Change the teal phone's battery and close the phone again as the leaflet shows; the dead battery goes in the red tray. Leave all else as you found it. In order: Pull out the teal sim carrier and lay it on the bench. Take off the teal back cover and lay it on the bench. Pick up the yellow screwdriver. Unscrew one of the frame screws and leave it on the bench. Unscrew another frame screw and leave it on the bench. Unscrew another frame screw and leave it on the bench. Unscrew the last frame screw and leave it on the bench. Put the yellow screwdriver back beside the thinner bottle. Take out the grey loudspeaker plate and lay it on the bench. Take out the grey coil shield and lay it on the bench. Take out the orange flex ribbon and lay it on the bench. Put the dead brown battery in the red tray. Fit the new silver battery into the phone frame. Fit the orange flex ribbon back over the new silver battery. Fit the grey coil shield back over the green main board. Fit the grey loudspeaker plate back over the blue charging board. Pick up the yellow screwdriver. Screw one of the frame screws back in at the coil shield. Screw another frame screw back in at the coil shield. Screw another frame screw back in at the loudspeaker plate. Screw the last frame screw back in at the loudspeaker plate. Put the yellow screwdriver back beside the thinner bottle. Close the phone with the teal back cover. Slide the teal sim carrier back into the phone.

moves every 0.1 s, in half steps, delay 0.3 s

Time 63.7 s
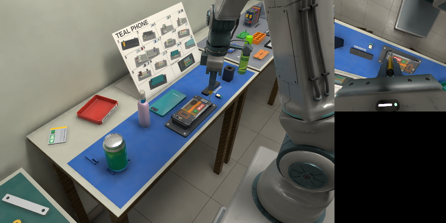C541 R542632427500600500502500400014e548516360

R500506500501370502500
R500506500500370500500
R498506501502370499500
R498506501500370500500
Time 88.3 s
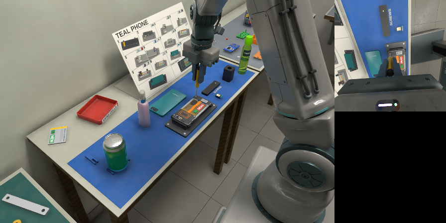C541 R531631436500600500549500413014e537521364

R499500498499628498500
R499500498500626497500
R499502498500626497500e444530484
R500502500500618500500
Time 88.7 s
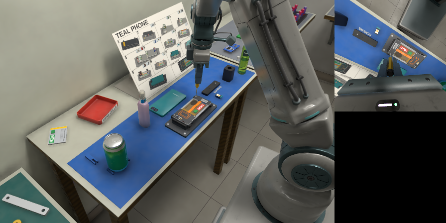C541 R532631436500600500473500404014e529525361

R500506500500576500500
R502510499500522500500
R502508499500456500500
R501506502500404500500
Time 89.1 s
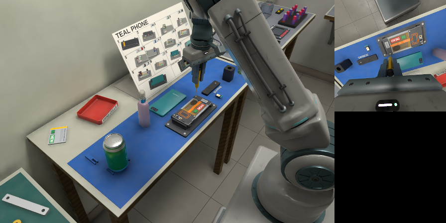C541 R532631435500600500414500449014e520530359

R501506502500378500500
R501506502501372502500
R501506502501370502500
R501506502501370502500
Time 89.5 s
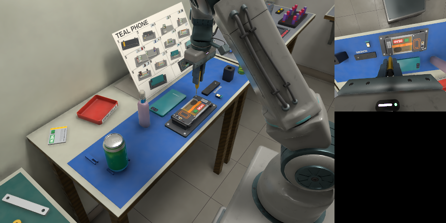C541 R532632435500600500450500413014e526527361

R498506501500370500500
R498506501500370500500
R498506501500370500500
R500506500501370502500
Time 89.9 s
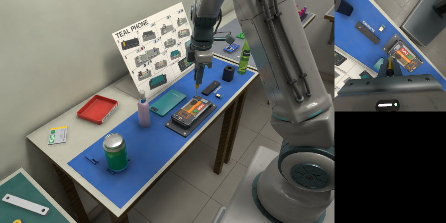C541 R532632436500600500547500411014e535522364

R500506500501370502500
R498506501500370500500
R498506501500370500500
R498506501500370500500
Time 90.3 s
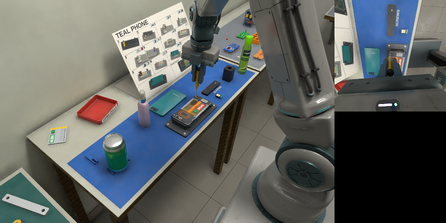C541 R531632436500600501595500470014e543520366

R500506500501370502500
R500506500500370500500
R499506498500370500500
R499506498500370500500e518500508
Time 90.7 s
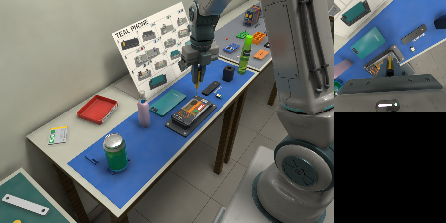C541 R531632436500600500583500556014e549518369

R500506500501370502500
R500506500501370502500
R502506499501370502500
R502506499500370500500
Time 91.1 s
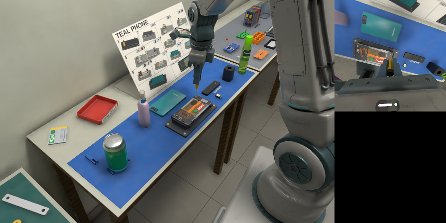C541 R531632436500600500508500600014e554518371

R500506500502370499500
R500506500500370500500
R503506500501370502500
R503506500501378502500
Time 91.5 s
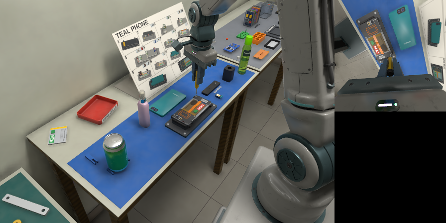C541 R531632435500600500427500568014e559518373

R500506500500418500500
hold
hold
hold
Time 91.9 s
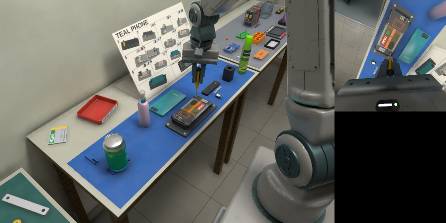C541 R531632435500600500400500498014e563518375

R500500500
R500496500500506500500
R500494500500548500500
R500494500502594499500
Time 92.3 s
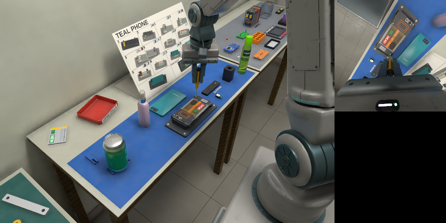C541 R531632435500600500400500496014e563518375

R498498501502620499500
R498500501500624500500
R498500501500626500500
R498500501500626500500
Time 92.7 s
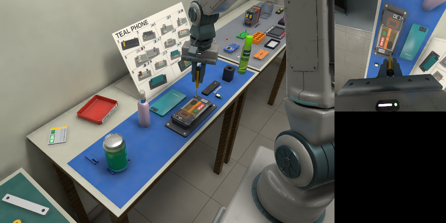C541 R531631435500600500412500548014e561517373

R498500501499626498500
R501500502499626498500
R501500502499628498500
R501500502502628499500e470502486
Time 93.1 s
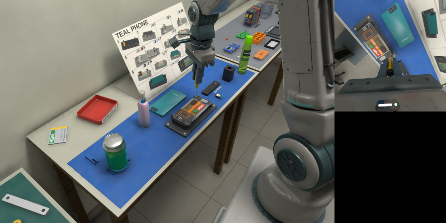C541 R531631435500600500482500598014e556518371

R500500503500626500500
R500500500500626500500
R503500500499626498500
R502500499499626498500
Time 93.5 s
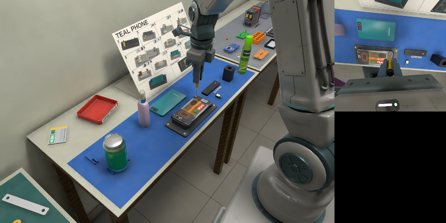C541 R531631436500600500566500575014e551518369

R500500500499626498500
R501500502500626500500
R501500502500626500500
R502500499500628500500
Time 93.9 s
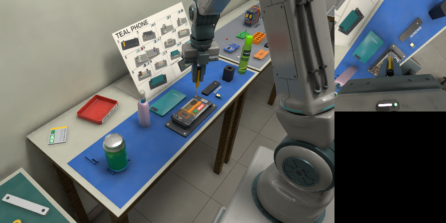C541 R531631436500600500600500495014e545519367

R500500497499628498500e460512484
R500500497499626498500
R500500500499626498500
R502500499499626498500
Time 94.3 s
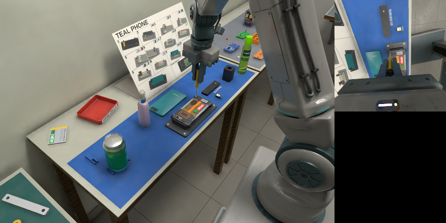C541 R532631436500600500558500419014e539521364

R502500499499626498500
R499500498499626498500
R499500498502626499500
R499502498500618497500e447530485
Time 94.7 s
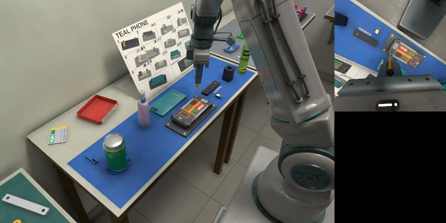C541 R532631435500600499473499404014e531524362

R500506500499576498500
R500510500500524500500
R503508500501456502500
R500506500501404502500
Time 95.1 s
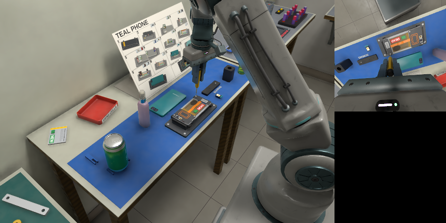C541 R531631435500600500414500449014e521529359

R501506502500376500500
R501506502500372500500
R501506502501370502500
R501506502501370502500
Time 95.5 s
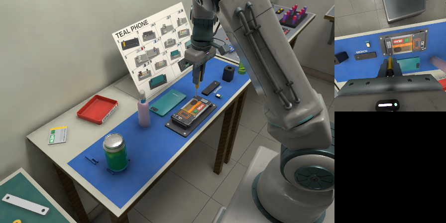C541 R532631435500600500450500413014e527526361

R501506502500370500500
R498506501500370500500
R498506501500370500500
R498506501501370502500
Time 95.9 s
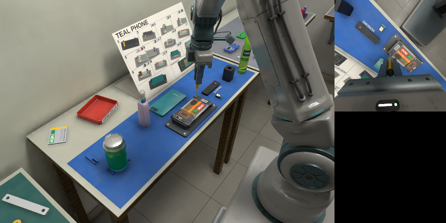C541 R532632436500600500536500407014e537522364

R498506501501370502500
R498506501501370502500
R498506501500370500500
R500506500500370500500
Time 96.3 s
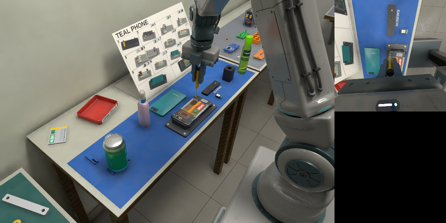C541 R531632436500600500596500470014e544520367

R499506498501370502500
R499506498501370502500
R499506498502370499500
R499506498500370500500
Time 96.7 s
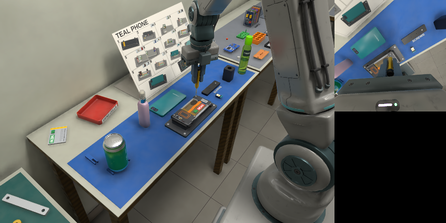C541 R531632436500600500583500556014e550518369

R500506500500370500500
R500506500500370500500
R502506499500370500500
R502506499501370502500
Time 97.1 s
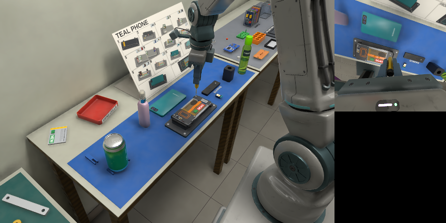C541 R531632435500600500508500600014e555518371

R502506499501370502500
R502506499500370500500
R500506500500370500500
R502506499500378500500e516502510
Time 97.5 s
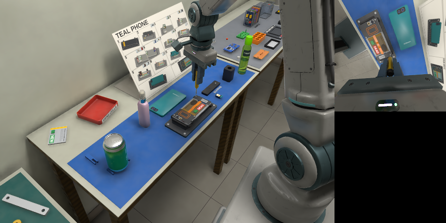C541 R531632435500600500427500568014e560518373

R500506500500418500500
R500506500
hold
hold
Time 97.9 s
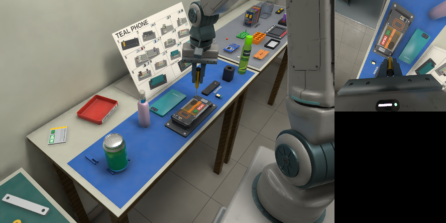C541 R531632435500600500400500498014e564518375

hold
R500500500
R500494500500506500500
R500494500500548500500
R498496501500594500500
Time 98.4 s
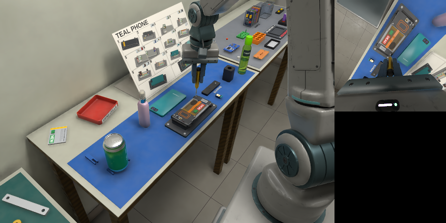C541 R531632435500600500400500496014e564518375

R497498500502620499500
R498498501502624499500
R500498500502626499500
R500500503500626500500
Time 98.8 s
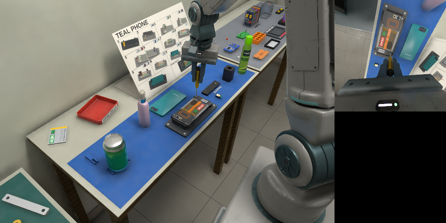C541 R531631435500600500412500548014e561518373

R498502501500626500500
R500502503500626500500
R501500502499628498500
R501498502499628498500
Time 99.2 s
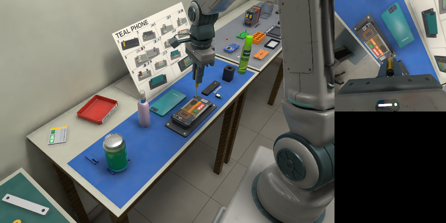C541 R531631435500600500493500600014e557517371

R500500500500626500500
R501500502500626500500
R501500502500626500500e470506489
R501500502499626498500
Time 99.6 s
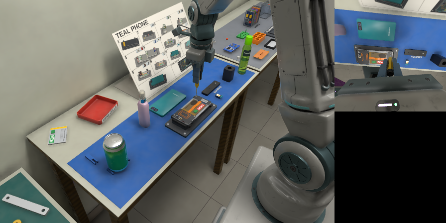C541 R531631436500600500566500575014e552518369

R502500499499626498500
R503500500500626500500
R502500499500626500500
R502500499500626500500
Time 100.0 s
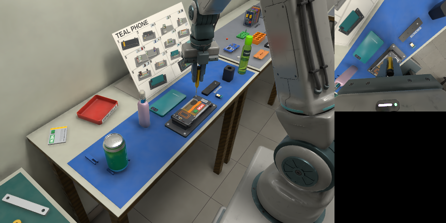C541 R531631436500600500600500495014e546519367

R502500499499628498500
R502500499499628498500
R499500498499626498500
R499500498500626500500e454516484
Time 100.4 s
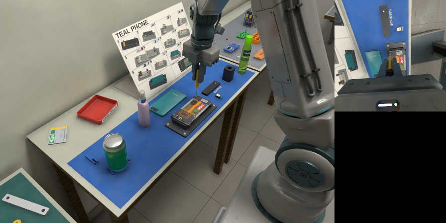C541 R532631436500600500559500419014e540520365

R500500497500626500500
R499500498499626498500
R500502500499626498500
R500502500499618498500
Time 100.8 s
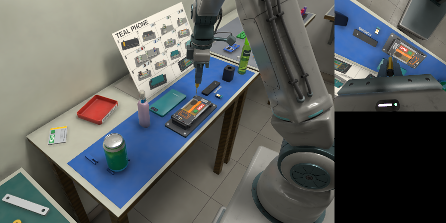C541 R532631435499600500473500404014e532523362

R500506497499578498500
R500508500500524500500
R500508500500458500500
R501506502500408500500
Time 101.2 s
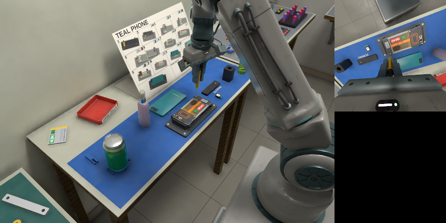C541 R532631435500600500413500451014e523528360

R501506502501382502500
R501506502501378502500
R501506502501376502500
R501506502500376500500
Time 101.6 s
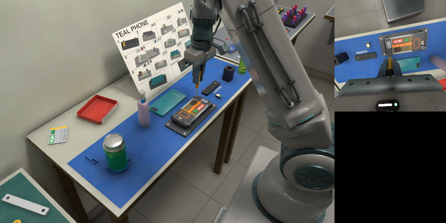C541 R532631435500600500448500415014e529525361

R500506503500376500500
R498506501500376500500
R498506501501376502500
R498506501501376502500
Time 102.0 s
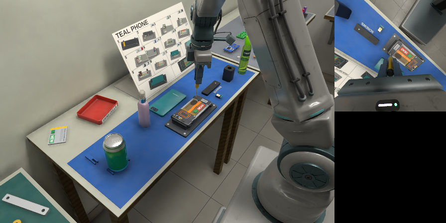C541 R532631436500600500530500405014e537522364

R498506501501378502500
R498506501500376500500
R498506501500376500500
R498506501500376500500
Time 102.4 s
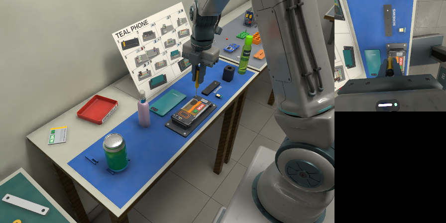C541 R531632436500600500592500460014e544519367

R500506500501376502500
R499506498501376502500
R499506498500376500500
R499506498500376500500
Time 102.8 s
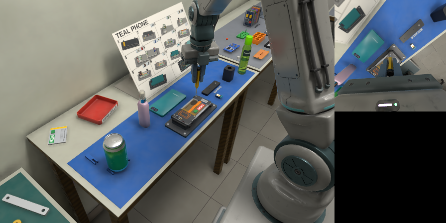C541 R531632436500600500590500543014e550518369

R499506498500376500500
R500506500501376502500
R500506500500378500500
R502506499500378500500
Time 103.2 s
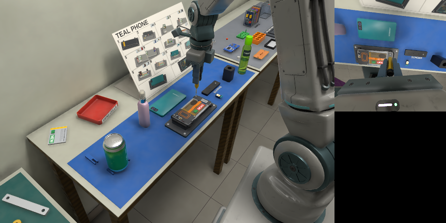C541 R531632435500600500517500599014e555518371

R502506499500376500500
R502506499501376502500
R502506499500376500500
R502506499500376500500
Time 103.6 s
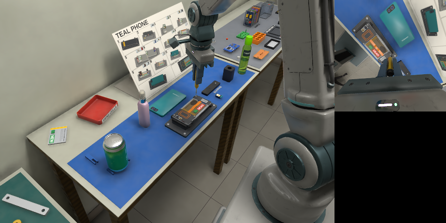C541 R531632435500600500437500578014e559518373

R500506500500376500500
R501504502500384500500
R501500502500424500500
R501494502501468502500
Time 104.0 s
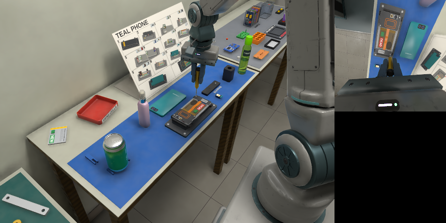C541 R531632435500600500401500514014e564518375

R500488500
R500484500
R500488500
hold
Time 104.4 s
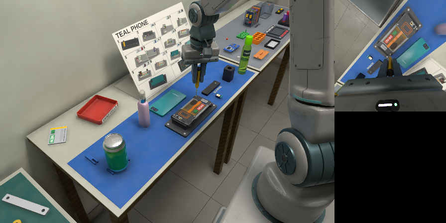C541 R531631435500600500402500481014e566518375

hold
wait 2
R503500503500510500500
R504498507500524500500
R509494513500546500500
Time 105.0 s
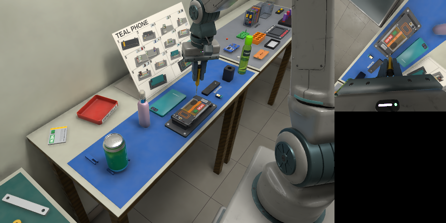C541 R531629435500600500402500481014e566517374

R513492518500566500500
R517490523500584500500
R519490526499594498500
R521490527499598498500
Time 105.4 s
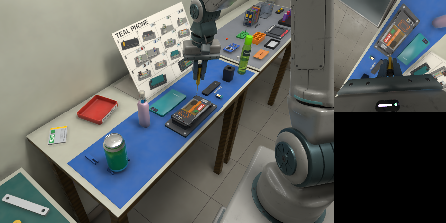C541 R532629437500600500400500503014e566517374

R519492526500598500500
R518494527500598500500
R521496527500598500500e480506504
R521498527500600500500
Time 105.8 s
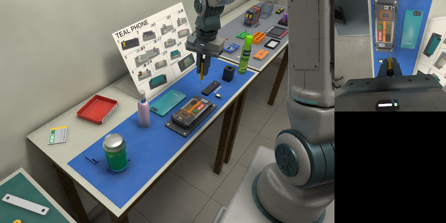C541 R537626443500600500429500571014e563518375

R519498526500600500500
R519502526499598498500
R519506528499598498500
R518510527499598498500
